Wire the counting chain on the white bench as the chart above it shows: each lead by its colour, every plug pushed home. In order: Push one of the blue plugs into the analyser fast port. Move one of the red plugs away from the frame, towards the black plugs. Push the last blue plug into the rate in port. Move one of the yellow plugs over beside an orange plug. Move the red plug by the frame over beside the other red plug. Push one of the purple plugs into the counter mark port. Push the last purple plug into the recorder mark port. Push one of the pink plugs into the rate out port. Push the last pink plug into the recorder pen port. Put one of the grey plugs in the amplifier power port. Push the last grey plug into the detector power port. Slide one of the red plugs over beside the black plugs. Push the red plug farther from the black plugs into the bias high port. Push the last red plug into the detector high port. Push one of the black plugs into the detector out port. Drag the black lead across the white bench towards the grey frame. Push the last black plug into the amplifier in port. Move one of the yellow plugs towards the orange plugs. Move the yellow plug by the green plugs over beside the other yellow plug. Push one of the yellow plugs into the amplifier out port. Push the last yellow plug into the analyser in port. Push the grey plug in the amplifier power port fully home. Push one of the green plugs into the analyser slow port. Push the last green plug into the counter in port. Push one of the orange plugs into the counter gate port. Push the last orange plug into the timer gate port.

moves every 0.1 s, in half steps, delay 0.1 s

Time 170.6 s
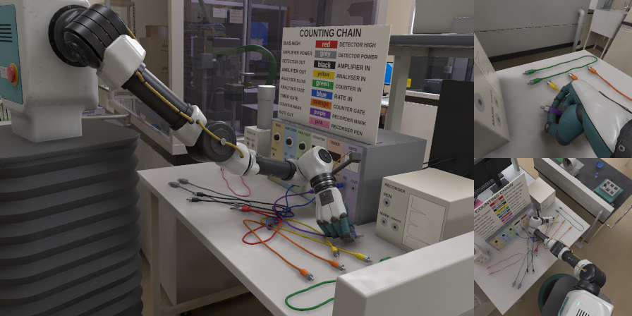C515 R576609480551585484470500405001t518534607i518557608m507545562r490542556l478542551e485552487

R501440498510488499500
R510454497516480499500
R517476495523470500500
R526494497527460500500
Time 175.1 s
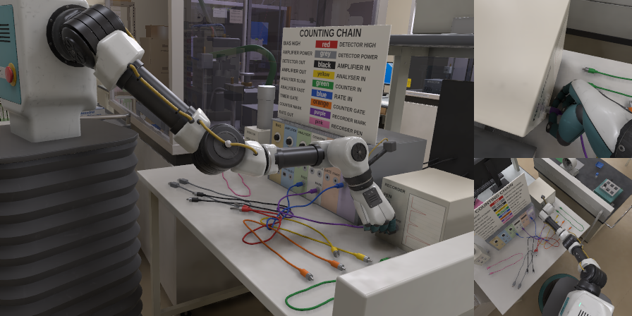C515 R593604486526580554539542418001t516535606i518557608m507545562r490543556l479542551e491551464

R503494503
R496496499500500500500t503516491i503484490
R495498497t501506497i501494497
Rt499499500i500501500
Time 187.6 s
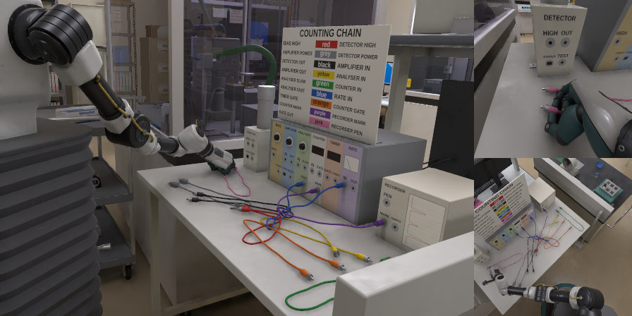C515 R491614622500585553600500500001t518534606i519557607m507544564r491541557l479540552e426556530

R501458496t500508497i501492497m500501499l500501499
R500440487503502497500t500506497i501494497r500501499
R501424475505506496500i501494497l500501499
R502418456508512498500i501493496r500501499
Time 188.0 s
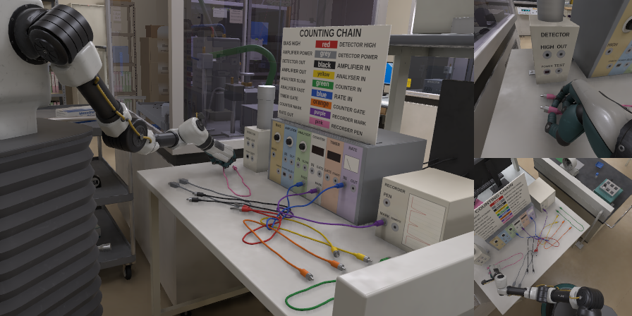C515 R492606620501584554600499499002t517534607i518557608m507545562r490542556l478541551e425558527

R507416438512518499500t501508496i501492496
R516426418515524500500t501510495i502491495
R526432405517526501500t501511495i502490494
R535442398514528504500t502512494i503489493
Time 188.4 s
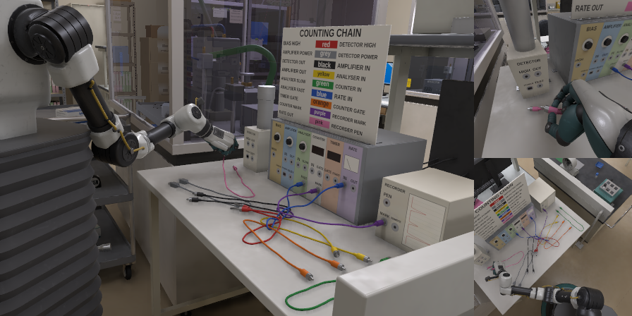C515 R494590607509579560599500485002t517534606i518557608m507545562r490543555l478542550e420566518

R543452396511528509500t502513493i503488493
R554464399510526512500i501488493
R563472402506524513500
R570480405504524515500t504511494i494492495
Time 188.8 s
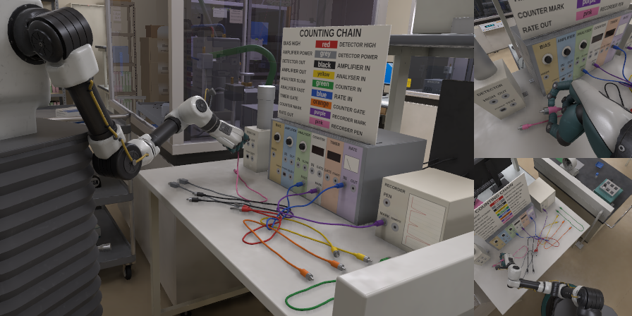C515 R504582587516575564594508468000t515535606i527555607m507545562r490543555l478542550e425571505

R573488408503526516500t505512494i495490495
R575496405500526515500t505511495i496490495
R572502404499526511500t504510495i496491495r500501500
R569502401500526508500t504506497i493495497
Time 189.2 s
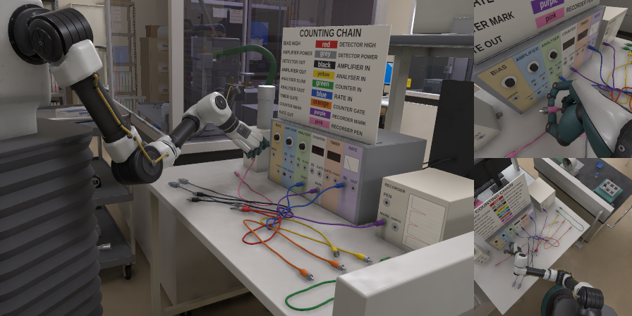C515 R520581568519576563586518452001t517535607i526555608m507545562r490543555l478542550e441570491

R562504397500526506500
R559502393500526506500i499494497
R557500394498526507500i500494497
R559496395496526507500
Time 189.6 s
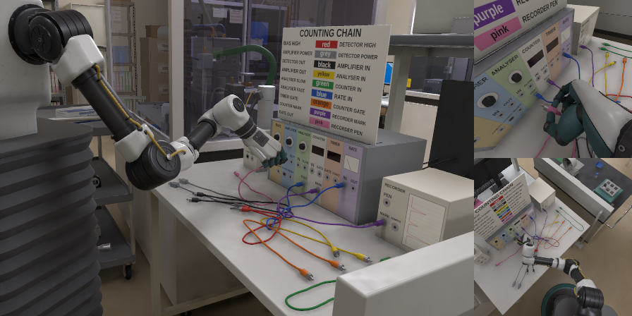C515 R533582546526576559575522438002t520534606i519557609m507545562r490543556l478542550e454564473

R560494399495524510500
R566492404496524514500
R576494411496522516500
R583500420500520515500t499507497
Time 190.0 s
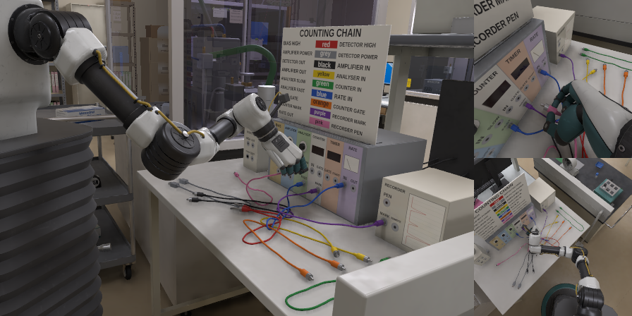C515 R547582526530580552561526425002t520534606i518557609m507545562r490543556l478542550e466551457

R590510428508520514500t499508496i501493495
R585520436512518513500t500510496i502491495
R576526447515514508500t500511495i502490494
R557526460514510504500t500512495i502489494
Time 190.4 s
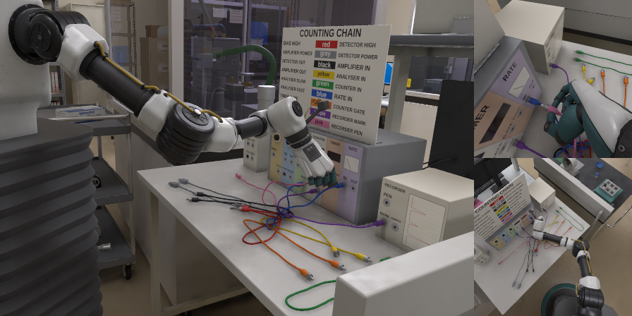C515 R564585512528580553548536420002t520534606i518557608m507545562r490543556l478542550e474540455

R536522473511506503500t500513494i502488493
R517514487
R505506494
Rt500508496i502491495
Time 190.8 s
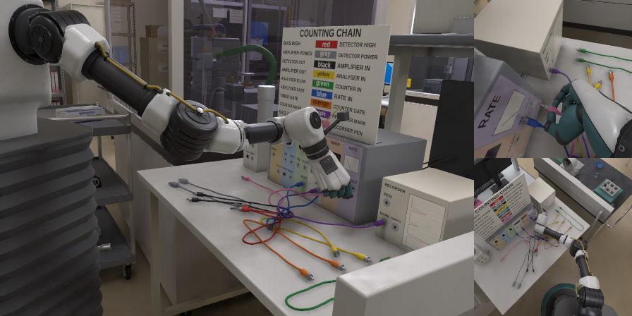C515 R572590507528577557544542421001t519535606i518557608m507545562r490543556l478542550e475540458

Rt500505498i501494497
hold
hold
hold
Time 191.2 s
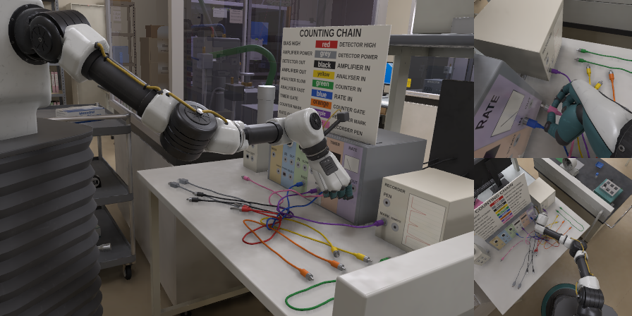C515 R572590507529577557544542421002t519534607i518558609m507545562r490543556l478542550e475540459

hold
hold
R494494500
hold
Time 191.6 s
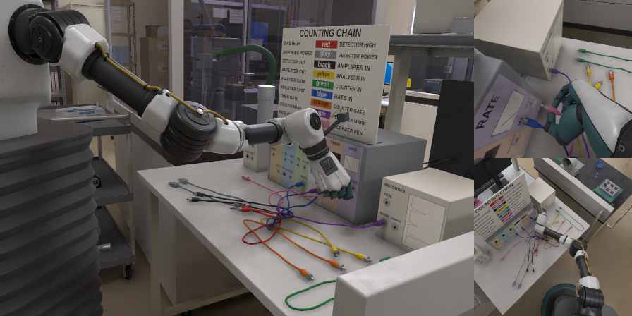C515 R572590507529577557544542421002t519534607i518558609m507545562r490543556l478542550e475540459

hold
hold
hold
R498496501
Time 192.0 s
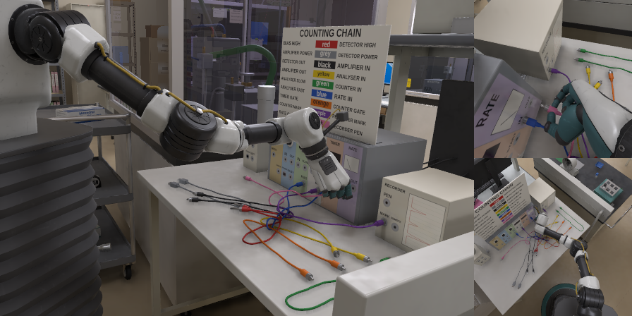C515 R571590507529577557544542421002t519534607i518558609m507545562r490543556l478542550e475540458

hold
hold
R503500503499496502500
R512506507498488507500
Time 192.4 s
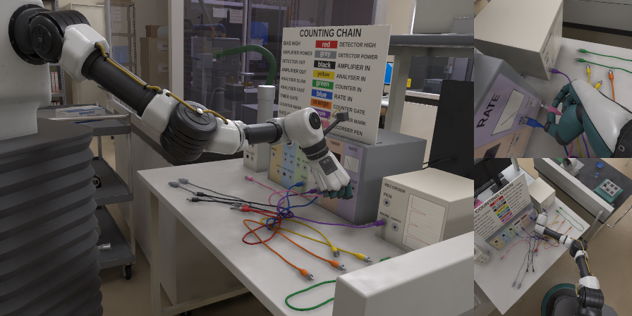C515 R572590507528577557544542421002t519534607i518558609m507545562r490543556l478542550e475540458

R518506511498488507500
R516502512
R511498509498498501500
R506494507
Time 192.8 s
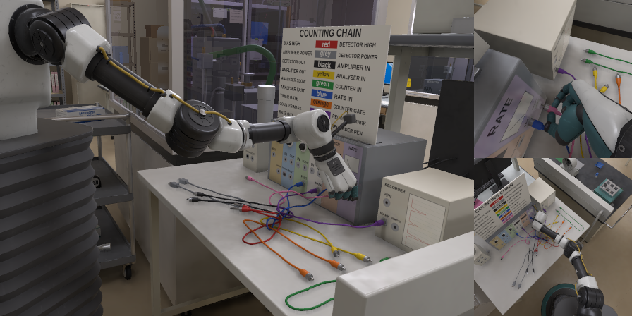C515 R575592509522579558548543423002t519534607i518558609m507545562r490543556l478542550e476541467

R503494503
R501496504
R502494501t499506497i502493496
R502492501
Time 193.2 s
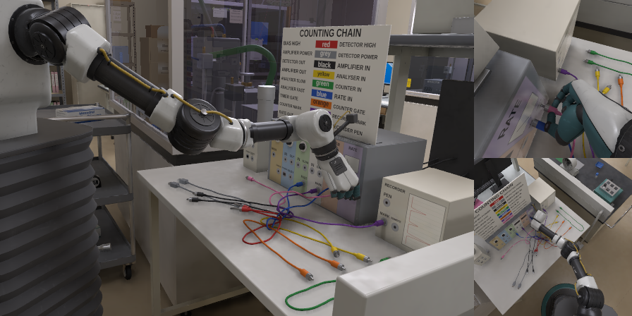C515 R577592510522579557548543423002t519534607i518558609m507545562r490543556l478542550e477541472

R504488501
R505488503t500507497i501492495
R503488503t501508496i501491494
Rt502509496i501490494
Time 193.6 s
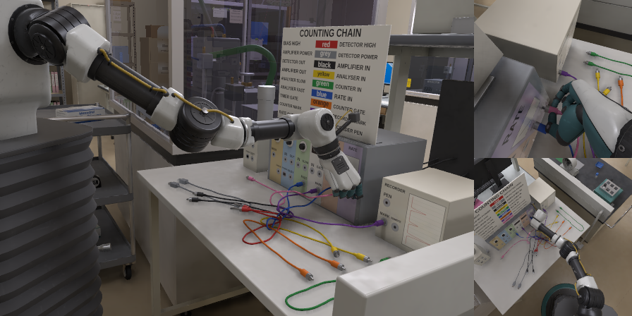C515 R578591510522579557548542423002t516534606i519558608m507545562r490543556l478542550e477540474

Rt502510495i502489493
Rt502512494i502488493
Ri503487492
hold
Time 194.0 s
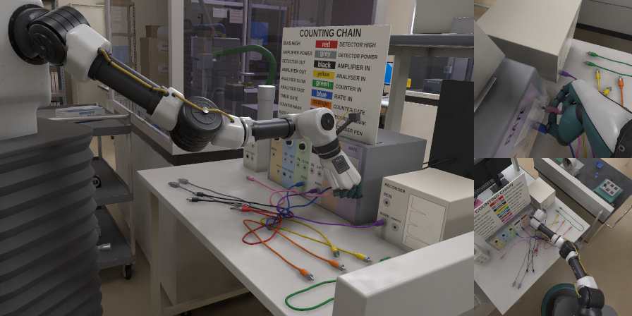C515 R578590510522579557548542423001t516535606i518557608m507545562r490543556l478542550e477540474

hold
hold
R500494506
R501494510t504517491i504482489m500500501l500500501
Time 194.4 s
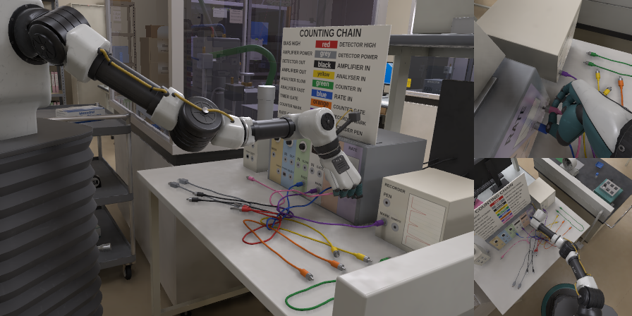C515 R578591510522579557548542423001t516535606i518557608m507545562r490543556l478542550e477540474

R503492512t504520488i504480486
R503492512i505480486
R506492513
R506492515m500500499l501500500
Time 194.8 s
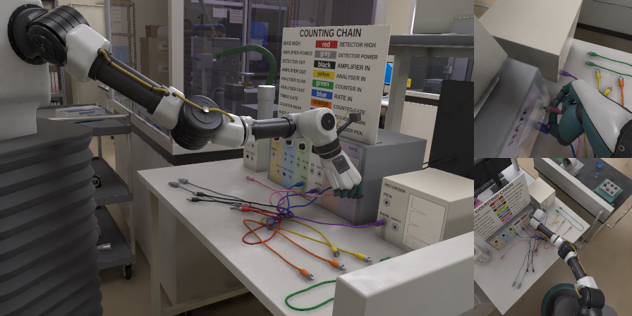C515 R578591510522579557547542423001t516535606i518558608m507545563r490543556l478542551e478539476

R507490517
R508490519
R509490518
R510490520
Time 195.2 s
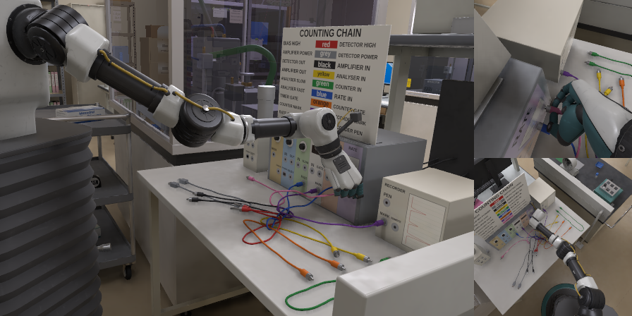C515 R579591511522579557547542423001t515536605i518558608m507545562r490543556l478542551e478539479

hold
hold
hold
hold
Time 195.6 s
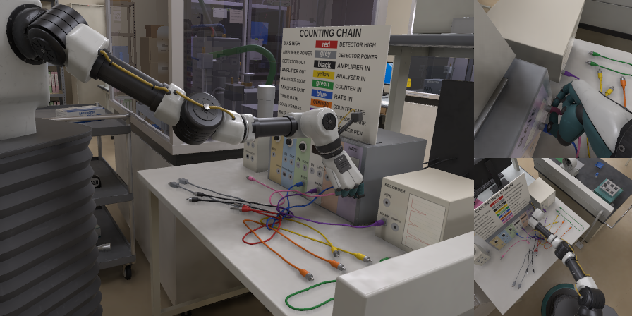C515 R580591511522580557547542422001t515536605i518558608m507545562r490543556l478542551e478538481

hold
hold
R500494506
R496496499500500500500t504515492i503484490
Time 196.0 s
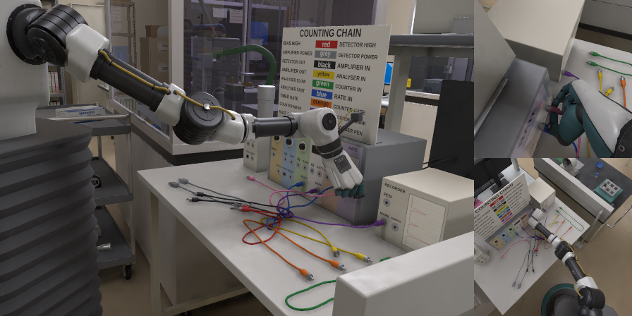C515 R580591511522580556547542422001t515536605i518558608m507545562r490543556l478542551e478538482

R495496497t501505497i501494497
Rt500499500i500501500
Rt499497501i499503500
Rt499495501i499505500
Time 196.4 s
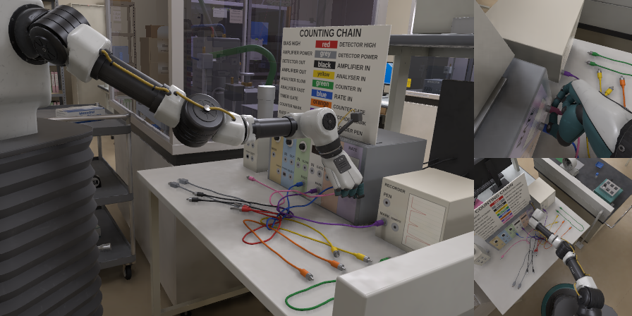C515 R579591511522580556546542422002t515534606i518559608m507545562r490543556l478542551e478539479

Rt501492501i499508499m500499505r500498504l501498502
Ri499506500m500499506r500499503l501497503
Rt502498500m500501507r500498507l500498506
Rt502501500i500500501m500500506r500499504
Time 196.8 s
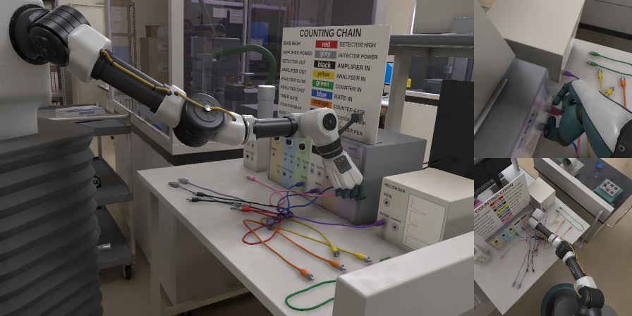C515 R580591511522580556547542422014t516527607i517567608m507544567r490542559l479539554e478538479

Ri500499500m499500505r500500504l500500503
Rm499499504r500500502l501500502
Rr500500502
Rm500500501l500500502
Rr500499502
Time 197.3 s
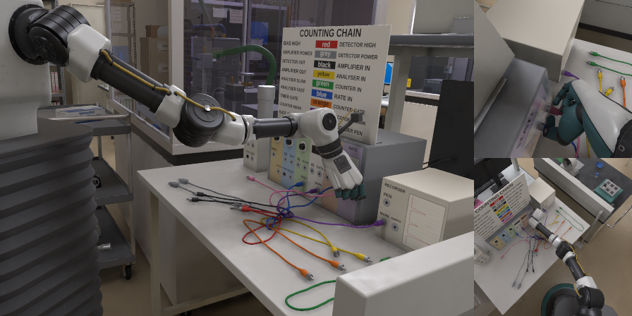C515 R580591511522580556547542422012t517528607i517566608m506543574r490541564l479539558e478538479

Rl500500501
hold
R493494498
hold
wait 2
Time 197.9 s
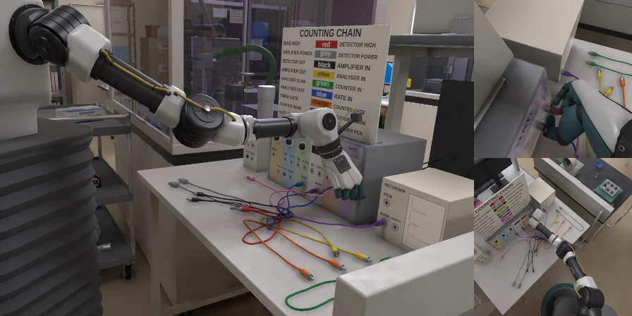C515 R579591511522580556547542422012t517528607i517566608m506544574r490540566l479539560e478539479

R494492495
R493488492
R491482482501502498500
R487474470t500499500i500501500
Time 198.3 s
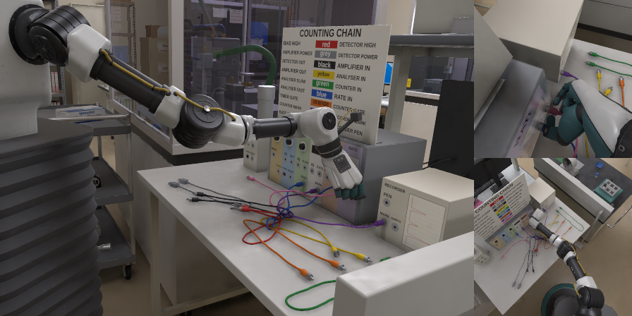C515 R579590510522580556547542422012t517528607i517566608m506544574r490540566l479539560e478539477

R478466461
R469460459501498498500t500497500i500502500
R450468479498492499500
R432482503496484499500
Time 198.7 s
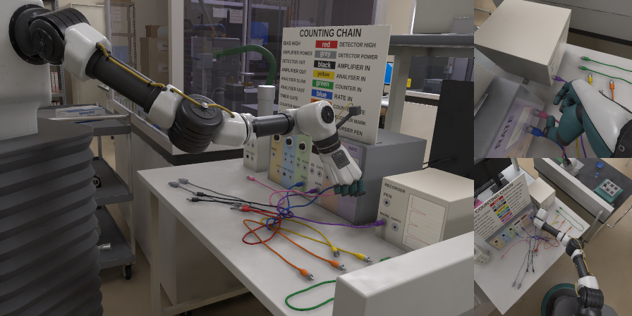C515 R576585504524579557547542422013t517527607i517567608m506544574r490540566l479539560e478536460

R418498534494474502500
R410510555495466504500
R406518571498462507500
R409522574501460510500
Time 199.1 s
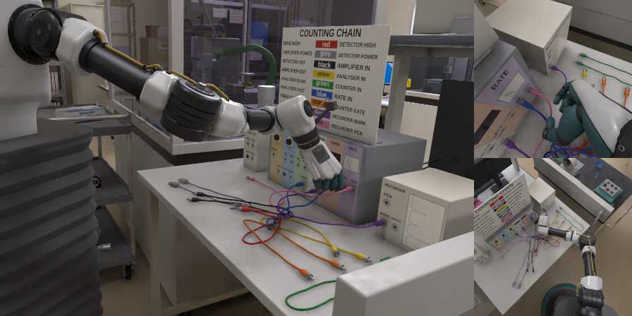C515 R561584509515581557559539429016t517525607i517568608m506544574r490540566l479539560e478527445

R417530574503460512500
R424538574504460513500
R432544568504466513500
R442544559503472510500
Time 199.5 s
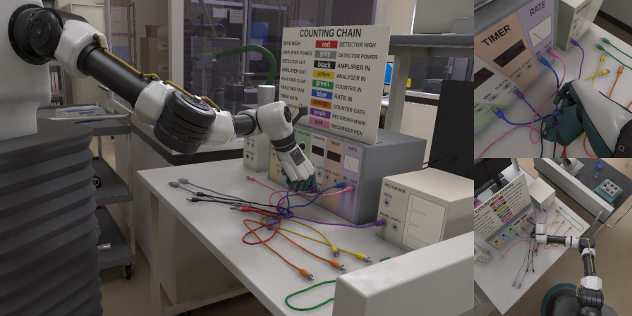C515 R543591524493581559572545448016t517525607i517568608m506544574r490540566l479539560e474535447

R456534542502478506500
R470522527501486504500
R484510511501494502500
hold
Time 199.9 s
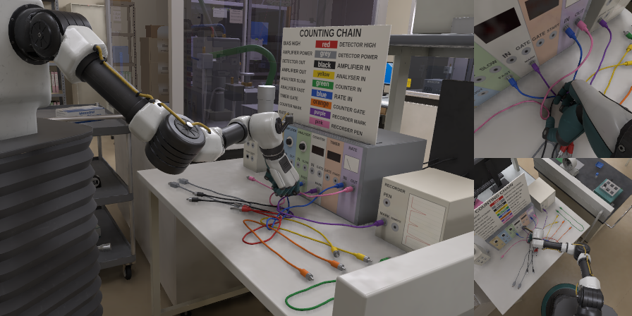C515 R533598533479579557577549460016t517525607i517568608m506544574r490540566l479539560e469546454

hold
hold
R498496501
hold
R501496502
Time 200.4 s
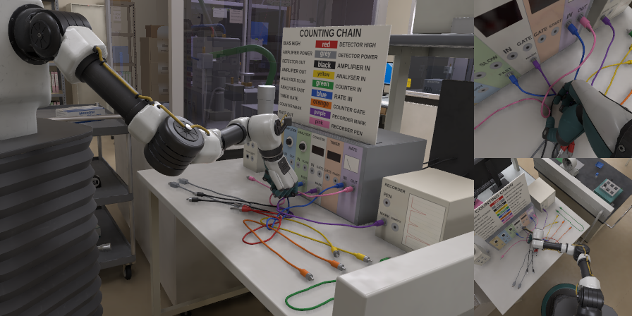C515 R533599533478579557578550461016t517525607i517568608m506544574r490540566l479539560e468547454

R501498502
hold
hold
hold
B502496495
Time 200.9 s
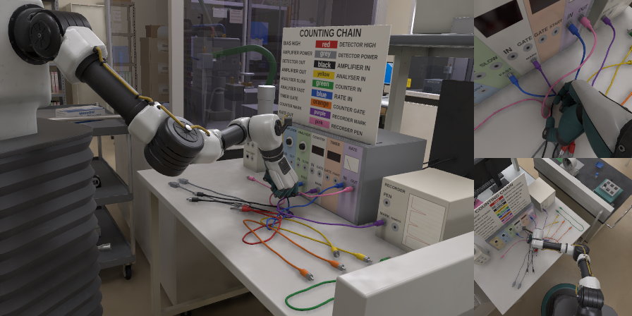C515 R533599534478579557577550461016t517525607i517568608m506544574r490540566l479539560e468547454

B506485481
B510471464
B513462454
B513462454
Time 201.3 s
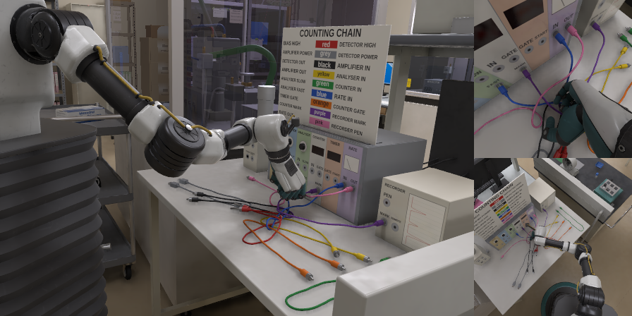C515 R540598524482579558576549457016t517525607i517568608m506544574r490540566l479539560e473547448

B510472466
B505486483
hold
hold
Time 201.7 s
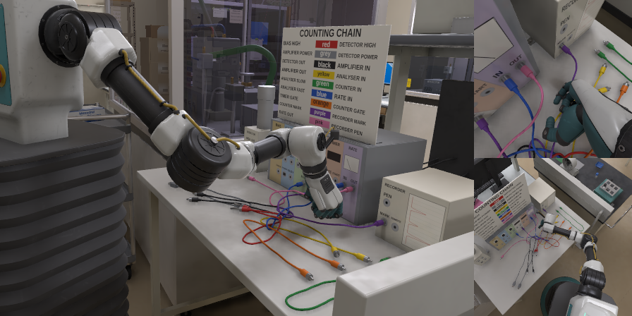C515 R558601504487579560570551450016t517525607i517568608m506544574r490540566l479539560e480547436

hold
hold
hold
R504500499
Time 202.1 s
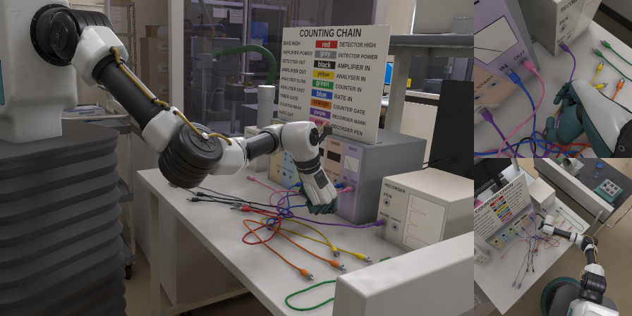C515 R555599505488579560571549450016t517525607i517568608m506544574r490540566l479539560e480547436

hold
hold
hold
hold
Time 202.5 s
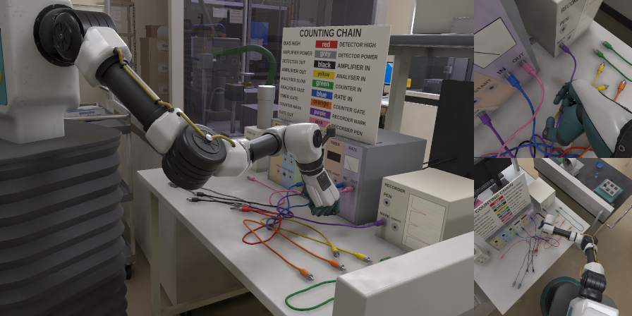C515 R556599504487579560571550450016t517525607i517568608m506544574r490540566l479539560e480547436

R493490510499496498500
R484480523498492494500
R469464542495484489500
R457454558496478485500
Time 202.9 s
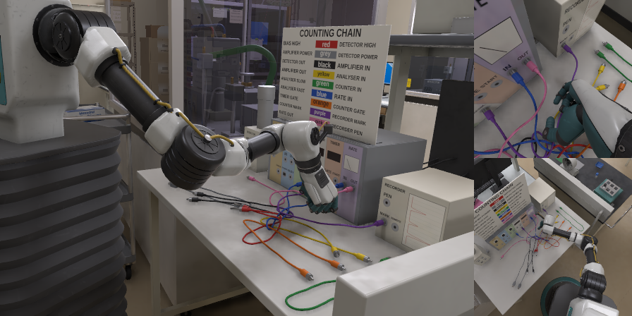C515 R555598506487580559573548451016t517525607i517568608m506544574r490540566l479539560e480548436

R443448577496470480500
R433450586498464480500
R427460594503458480500
R426472596507454481500
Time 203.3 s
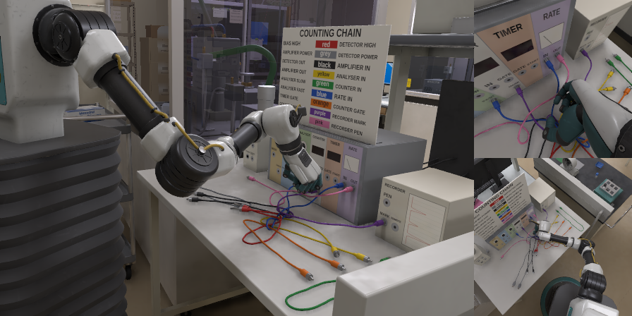C515 R544589520486583554586537466016t517525607i517568608m506544574r490540566l479539560e476555442

R425486599510452483500
R426494603511452482500
R431498607511450482500
R440502609511448482500
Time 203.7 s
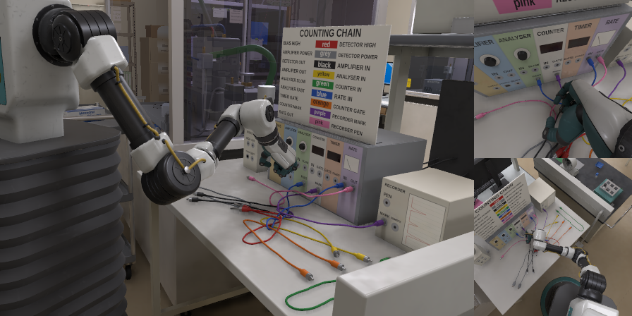C515 R529585540479582553597526498016t517525607i517568608m506544574r490540566l479539560e465566456

R456512613510448483500
R469524617508448483500
R482538618506450484500
R493548612506456484500
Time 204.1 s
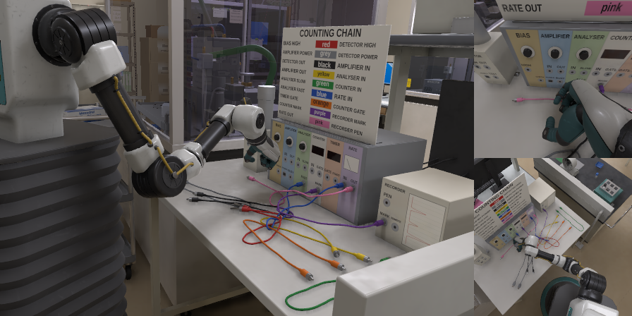C515 R520588563470582549593514534016t517525607i517568608m506544574r490540566l479539560e457570476

R497552599504464484500
R501550581504472484500
R499540554503480489500
R499526532502488493500
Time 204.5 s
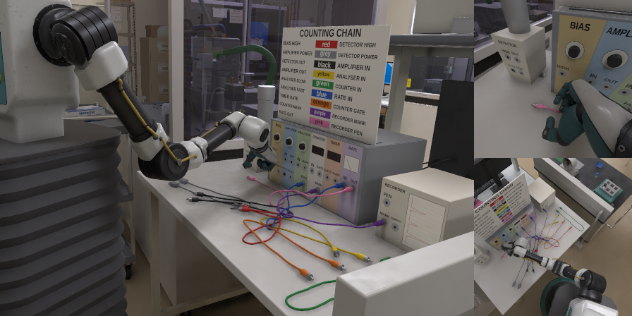C515 R519599584466584542581503559016t517525607i517568608m506544574r490540566l479539560e457566494

R500512513
hold
hold
hold
